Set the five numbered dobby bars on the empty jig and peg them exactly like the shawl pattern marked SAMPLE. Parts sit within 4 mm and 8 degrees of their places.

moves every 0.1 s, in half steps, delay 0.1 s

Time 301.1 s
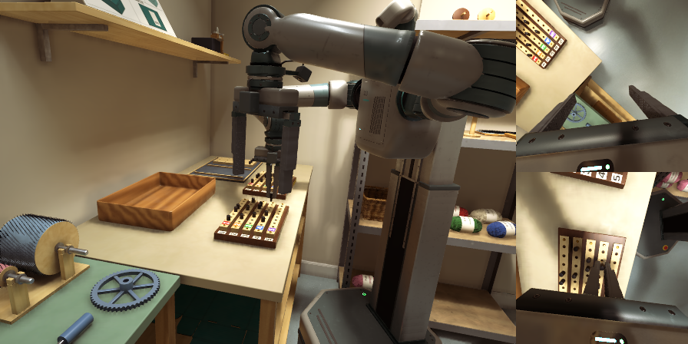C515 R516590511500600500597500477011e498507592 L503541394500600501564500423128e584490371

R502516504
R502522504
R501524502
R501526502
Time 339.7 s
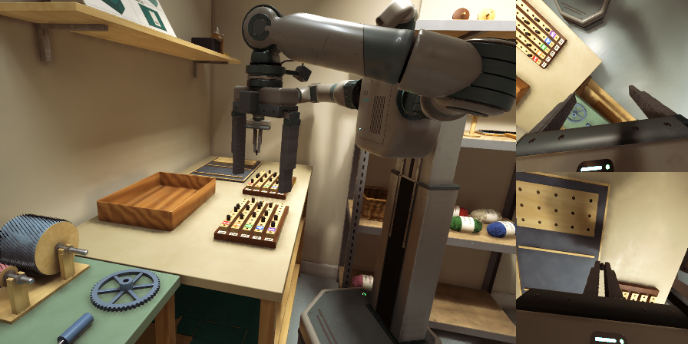C515 R502582663500600501597501477011e581499693 L503541394500600500564500423128e584489371

R518500346e433508482 Le497500504
R518498346
R518496346
R519496348
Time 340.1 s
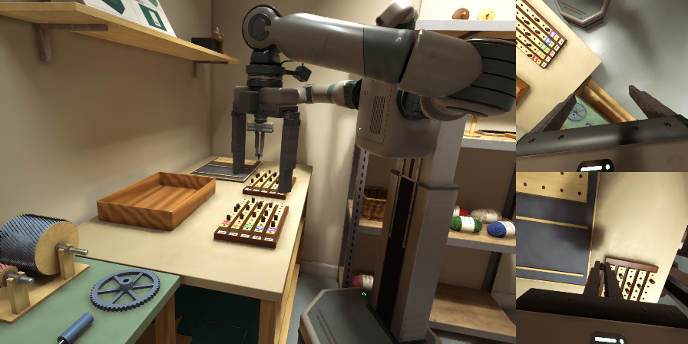C515 R505582639500600501597500477011e571500690 L503541394500600500564500423128e584489371

R519498348
R519498348
R518500346e382512435
R519500348e378514424
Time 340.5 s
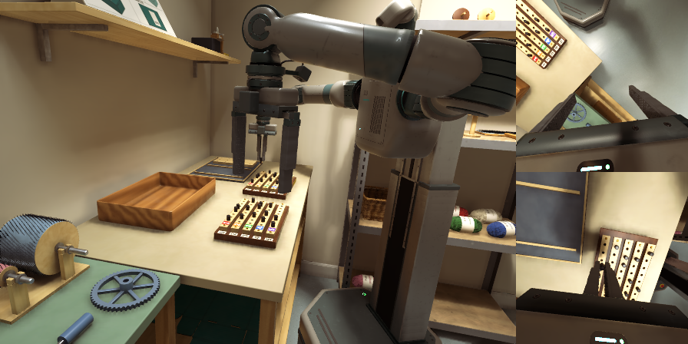C515 R508582615500600501597500477011e556503683 L503541394500600500564500423128e584489371

R519498348
R521498347
R524498348
R525498347
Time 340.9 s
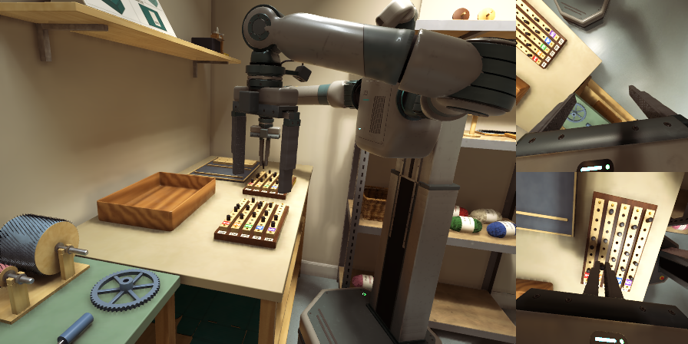C515 R510582590500600501597500477011e537505670 L503541394500600500564500423128e584489371

R528498348e388518370
R531498349e395516362
R534498350e403512356
R534500352
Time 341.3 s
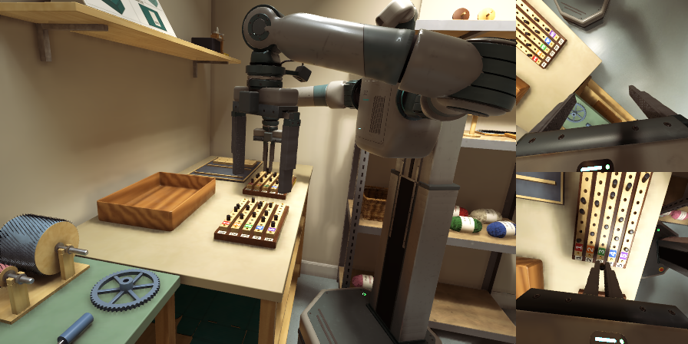C515 R515582566500600501597500477011e518508650 L503541394500600500564500423128e584489371

R534502352
R535510354
R536520355
R536532360
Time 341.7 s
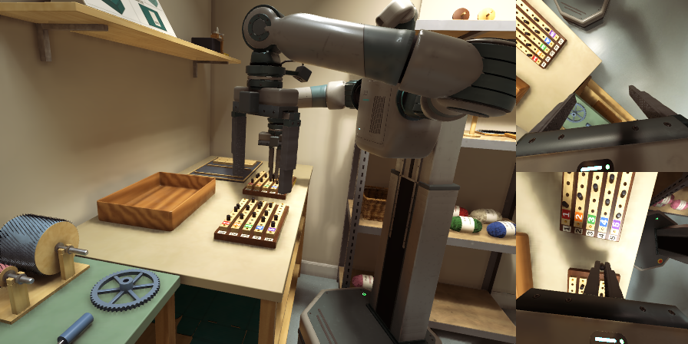C515 R520582542500600501597500477011e505511625 L503541394500600501564500423128e584489371

R534538370
R528536393
R520528419
R515518453
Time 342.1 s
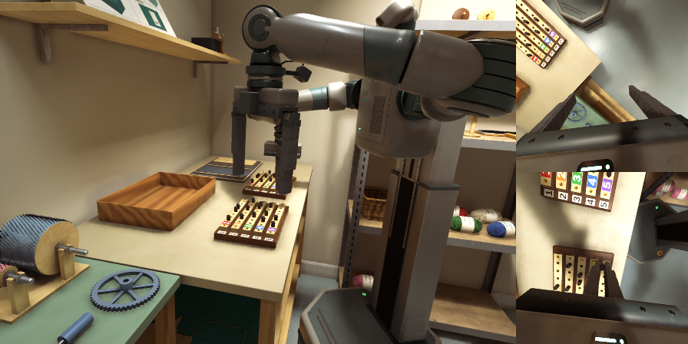C515 R525588521500600501597500477011e501517602 L503541394500600501564500423128e584489371

R509508478
hold
hold
hold
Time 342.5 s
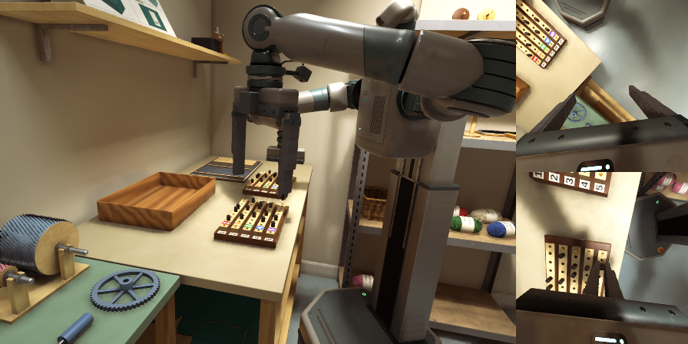C515 R527590515500600500597500477011e500520595 L503541394500600501564500423128e584489371

hold
hold
R502500504
R501500506
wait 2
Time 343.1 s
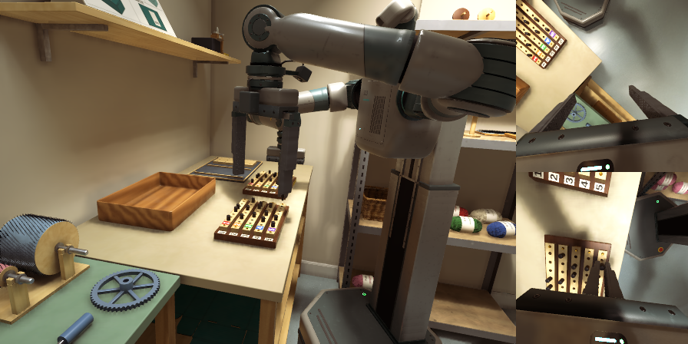C515 R527590515500600500597500477011e500520595 L503541394500600501564500423128e584489371

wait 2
R501508502
R501516502
R501524502
R501524502
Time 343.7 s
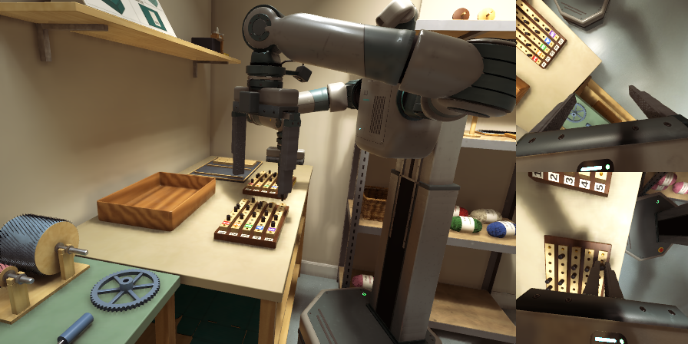C515 R526591515500600500597500477011e501520596 L503541394500600501564500423128e584489371

R501526502
R501526502
R501528502
R504526503
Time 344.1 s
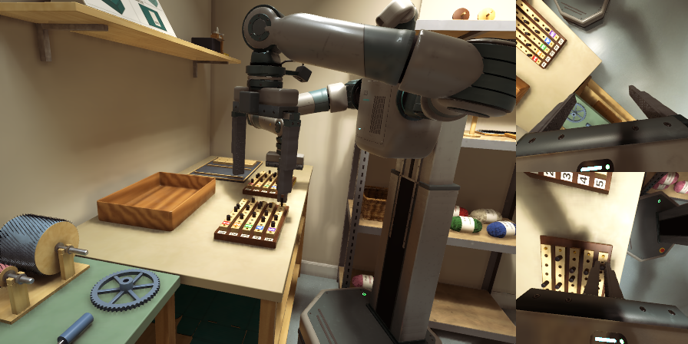C515 R526596515500600500597500477011e501523596 L503541394500600501564500423128e584489371

R504518503
hold
R501502502
hold
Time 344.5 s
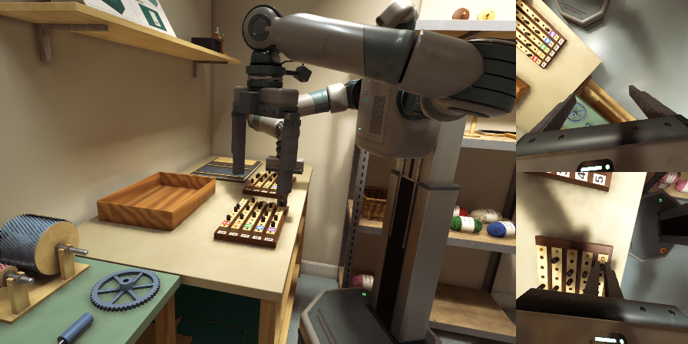C515 R527599515500600500597500477011e502525596 L503541394500600501564500423128e584489371

hold
R501500502500500500514
hold
R501500502
hold
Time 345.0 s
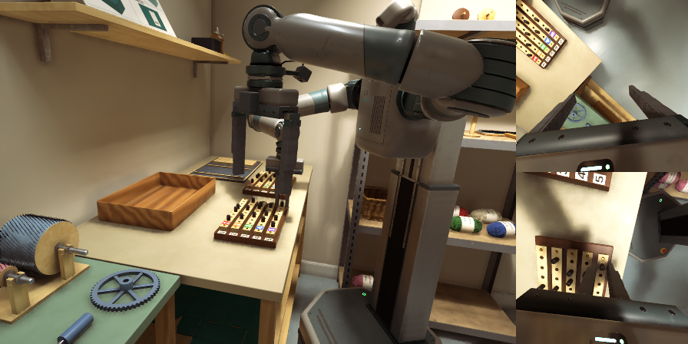C515 R526599515500600500597500477025e502526596 L503541394500600501564500423128e584489371

R501486502e496486497
R501468502
R500442500
R500422500
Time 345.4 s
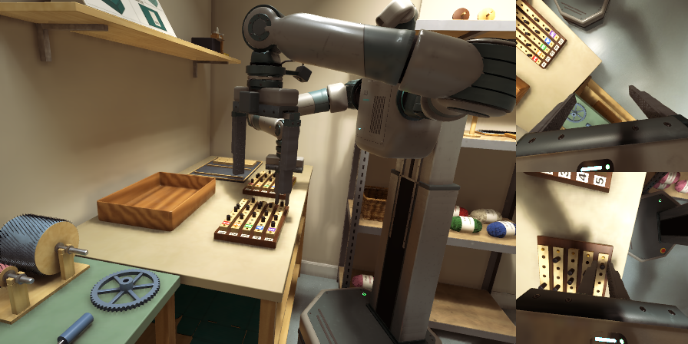C515 R526597515500600500597500477025e501524596 L503541394500600501564500423128e584489371

R493408490
R483402475
R466404454
R451408437
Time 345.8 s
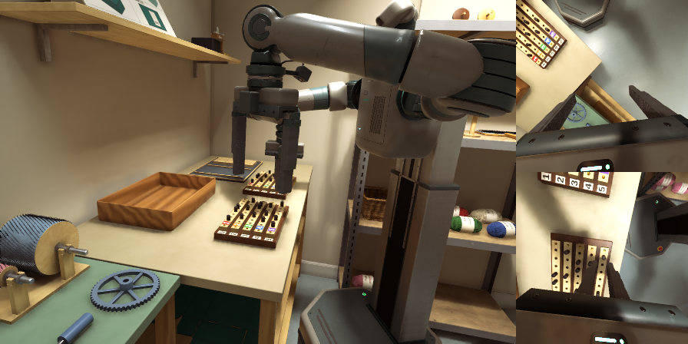C515 R525583513500600500597500477025e500516594 L503541394500600501564500423128e584489371

R440414423
R435416416
R435416414498500501540
R435416414498500501540
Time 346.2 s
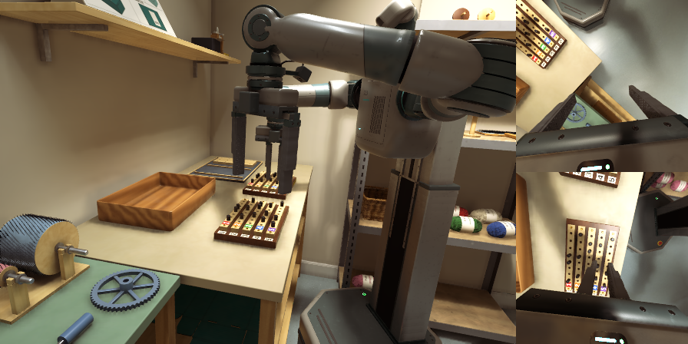C515 R515569500500600501597500477030e498506585 L503541394500600501564500423128e584489371

R435416416498500501540
R437420417498500501525
R445430429
R457444443
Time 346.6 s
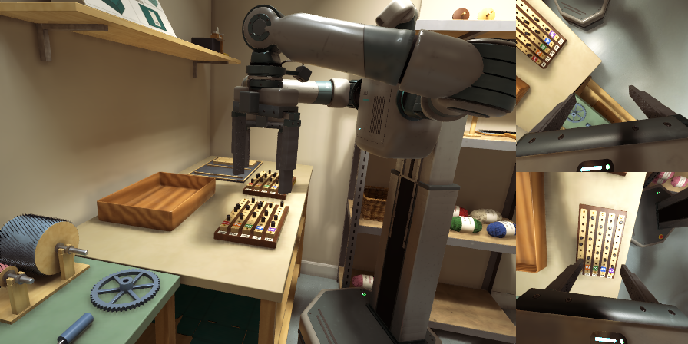C515 R505557486501600500597499478090e499498572 L503541394500600501564500423128e584489371

R471462463
R484478481
hold
hold
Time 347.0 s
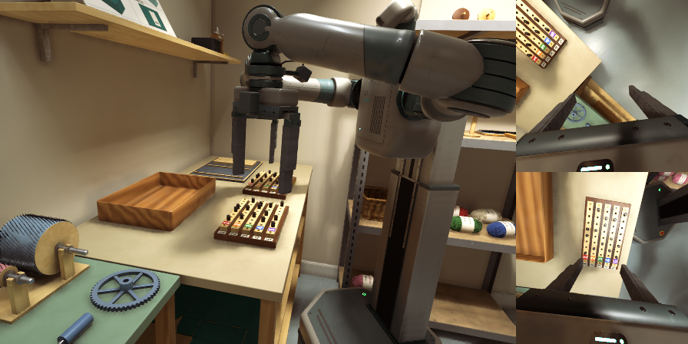C515 R500551480501600500597499478090e501493565 L503541394500600501564500423128e584489371

hold
hold
hold
hold
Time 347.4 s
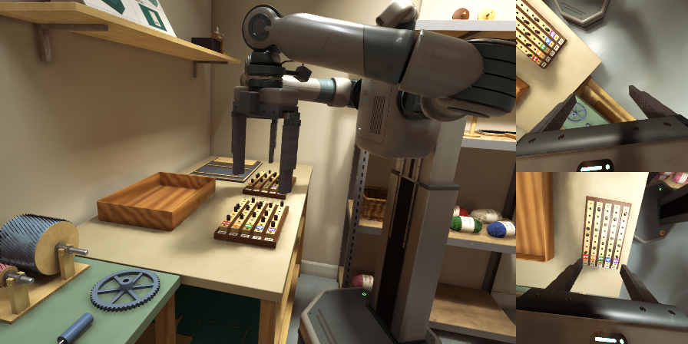C515 R500551480500600500597500478090e501493565 L503541394500600501564500423128e584489371

hold
hold
hold
hold
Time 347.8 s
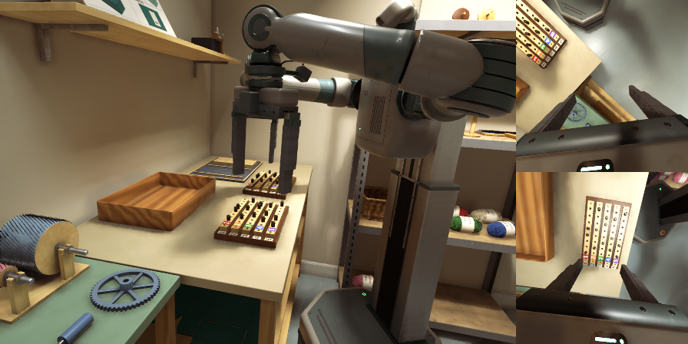C515 R500551480500600500597500478090e501493565 L503541394500600501564500423128e584489371

done
